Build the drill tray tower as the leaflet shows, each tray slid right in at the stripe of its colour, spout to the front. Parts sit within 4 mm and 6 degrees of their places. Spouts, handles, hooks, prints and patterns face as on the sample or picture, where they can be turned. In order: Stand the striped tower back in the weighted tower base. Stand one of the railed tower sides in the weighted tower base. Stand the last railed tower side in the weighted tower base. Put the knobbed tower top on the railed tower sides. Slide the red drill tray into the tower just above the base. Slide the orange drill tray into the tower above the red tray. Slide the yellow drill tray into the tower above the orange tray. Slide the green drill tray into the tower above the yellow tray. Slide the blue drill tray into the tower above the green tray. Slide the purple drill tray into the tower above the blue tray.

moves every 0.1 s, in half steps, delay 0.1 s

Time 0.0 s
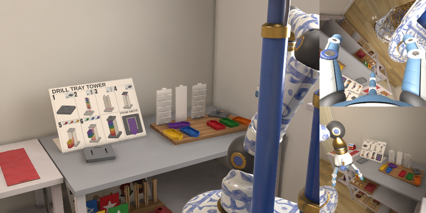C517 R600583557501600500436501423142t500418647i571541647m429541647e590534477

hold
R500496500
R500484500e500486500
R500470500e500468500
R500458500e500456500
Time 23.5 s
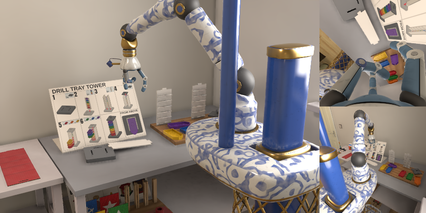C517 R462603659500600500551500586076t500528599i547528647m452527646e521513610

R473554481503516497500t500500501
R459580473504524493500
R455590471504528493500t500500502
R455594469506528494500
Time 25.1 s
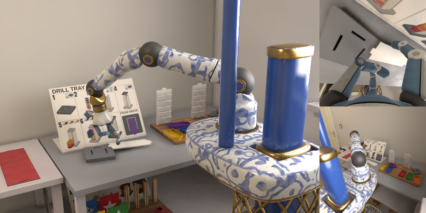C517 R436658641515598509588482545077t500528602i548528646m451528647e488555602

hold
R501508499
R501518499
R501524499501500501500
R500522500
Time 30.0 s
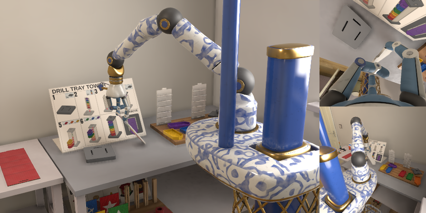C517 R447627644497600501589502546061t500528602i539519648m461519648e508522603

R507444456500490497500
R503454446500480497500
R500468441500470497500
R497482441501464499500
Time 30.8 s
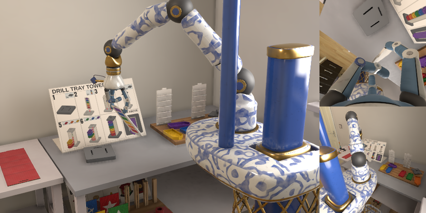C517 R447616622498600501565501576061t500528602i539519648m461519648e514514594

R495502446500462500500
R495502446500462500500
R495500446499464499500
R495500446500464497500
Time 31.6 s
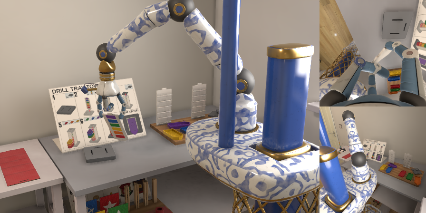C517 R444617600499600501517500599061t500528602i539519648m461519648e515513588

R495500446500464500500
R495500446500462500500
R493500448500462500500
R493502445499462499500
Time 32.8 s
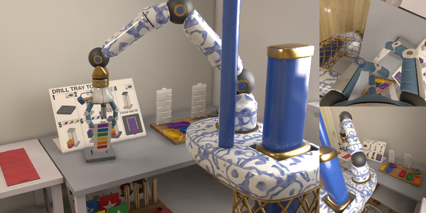C517 R442617580500600500471500596061t500528603i539519648m461519648e513514584

R494530503
R497534503
R500532506
R500528508
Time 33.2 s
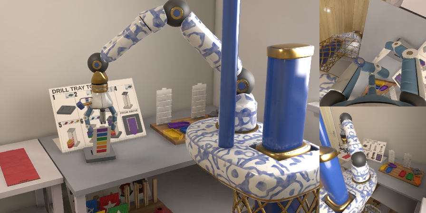C517 R441624580500600500471500596061t500528603i539519648m461519648e509517584

R496518516503500500500
R494506523504500501500
R493494524508500503500
R493488527511500503500
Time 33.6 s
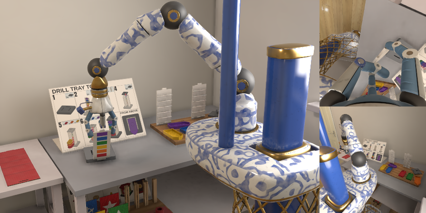C517 R440627583500600501471499596061t500528602i539519648m461519648e508519584

R491484528516500504500
R490484532517500506500
R488486537518500507500
R488488540521500507500
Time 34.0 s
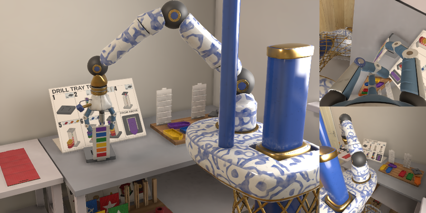C517 R438624591497599513471487595061t500528603i539519648m461519648e509518582

R487490541523500506500
R488490540523500506500
R488494540520500506500
R488496540520500506500
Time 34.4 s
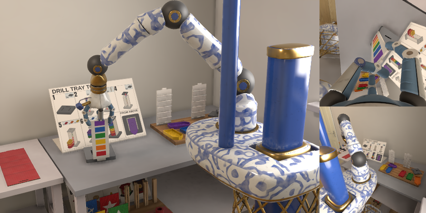C517 R435622599493596527472472592061t500528602i539519648m461519648e509518579

R488500537517500506500
R490500530516500504500
R494502523513500504500
R497500517508500503500
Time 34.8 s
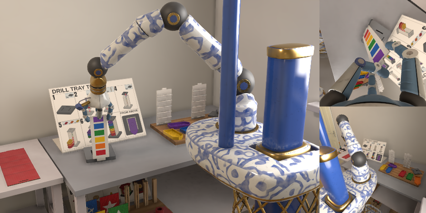C517 R433622607490592538473461588061t500528603i539519648m461519648e508520576

R499498510500500500500
R500496506492500497500
R500496500480500494500
R501494496472500491500
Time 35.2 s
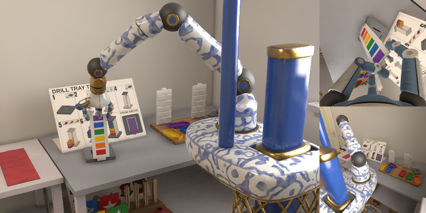C517 R433622609490592537473461588061t500528602i539519648m461519648e508520578

R501490499468500490500
R500484500466500491500
R500478500470500493500
R499474501476500493500
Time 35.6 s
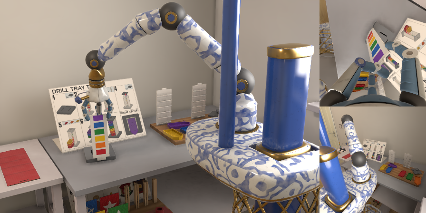C517 R433620608496598517471482594061t500528603i539519648m461519648e507520588

R497474506484500496500
R497478511
R496482518
R493488524
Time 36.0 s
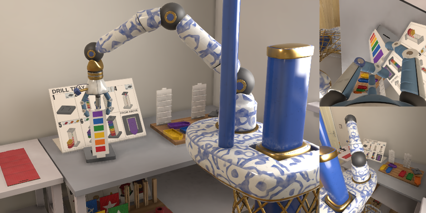C517 R432615609499600505471494596061t500528603i539519648m461519648e508520594

R490494535
R487498544
R484500552
R483500556
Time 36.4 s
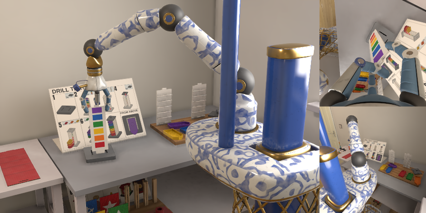C517 R430614616499600505471495596061t500528602i539519648m461519648e505523598

R483500559
R484500558
R486502551
R487504544
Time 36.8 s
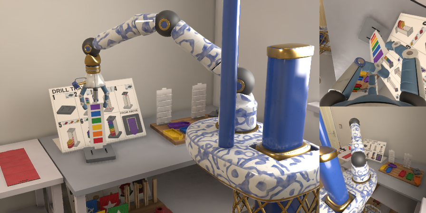C517 R427614627499600505471495596061t500528603i539519648m461519648e503528603

R490502532
R493502524
R497502514
R499500507
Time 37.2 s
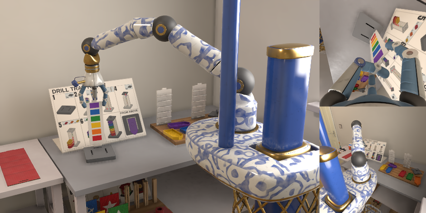C517 R425615635499600505471495596061t500528602i539519648m461519648e500533607

hold
hold
hold
R499502504
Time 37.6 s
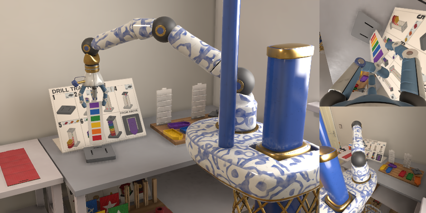C517 R424615636499600505471495596061t500528603i539519648m461519648e500533607

R499504507
R499504507
R500504506
R500506503
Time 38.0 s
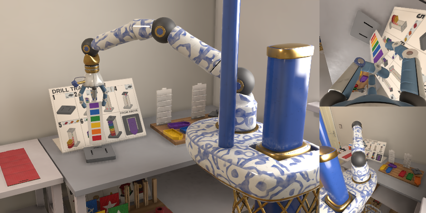C517 R424615637499600505471495596061t500528602i539519648m461519648e500534607

R501508501
hold
hold
R500500500
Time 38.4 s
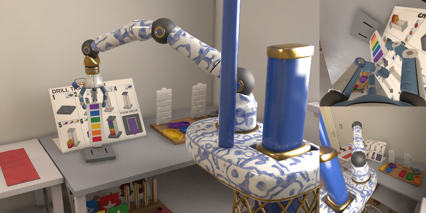C517 R424617637499600505471495596061t500528602i539519648m461519648e500534608

hold
hold
R500500500
R501504501
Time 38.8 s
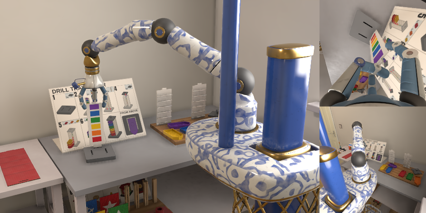C517 R424617637499600505471495596061t500528603i539519648m461519648e500534608

R500506503
R501508501
R500506500
R500506500
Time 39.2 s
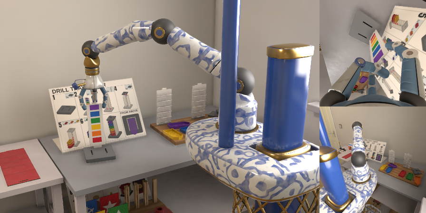C517 R424618637499600506471494596061t500528602i539519648m461519648e500534608

hold
R500506500
hold
hold
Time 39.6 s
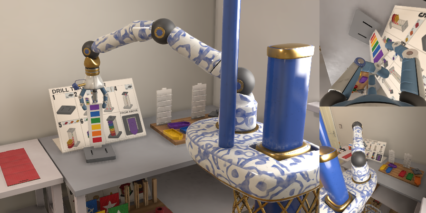C517 R424618637499600506471494596061t500528603i539519648m461519648e500535608

R499502499
R499498499
R500496500
R500494500
hold
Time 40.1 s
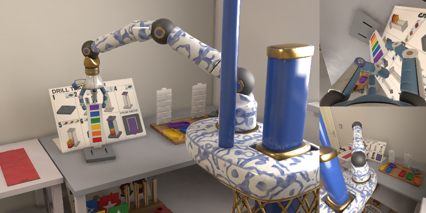C517 R424618637499600506471494596061t500528602i539519648m461519648e500534608

hold
hold
hold
hold
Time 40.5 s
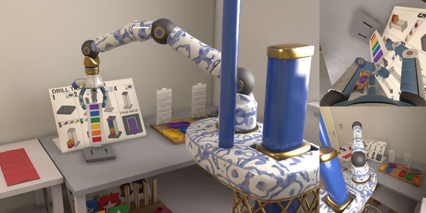C517 R424617637499600505471494596061t500528602i539519648m461519648e500535608

R503502500
R503504500
R500506500
R500506500
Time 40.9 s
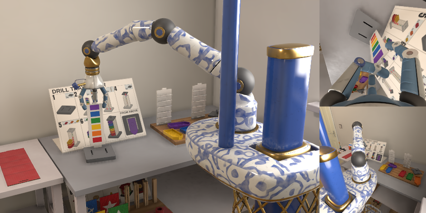C517 R424618637499600505471495596061t500528603i539519648m461519648e500534608

R500506500
hold
R500502500
hold
hold
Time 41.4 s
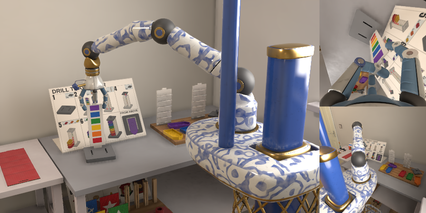C517 R424618637499600506471494596061t500528602i539519648m461519648e500535608

R500502497
R503502494
R504504493
R504506493
R503508494
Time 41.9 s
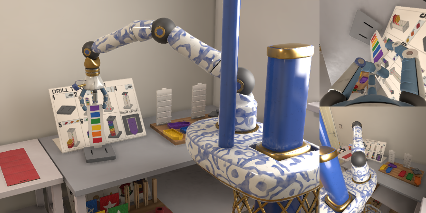C517 R425619636499600506471494596061t500528602i539519648m461519648e500534607

R501512496
R501514499499500499500
R501516499
hold
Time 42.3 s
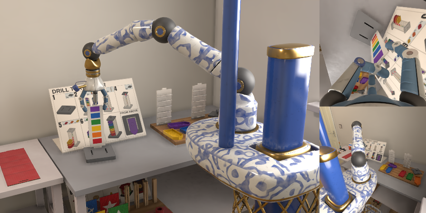C517 R425620636499600506471494596061t500528603i539519648m461519648e500534607

hold
R500508500
hold
hold
R500512500
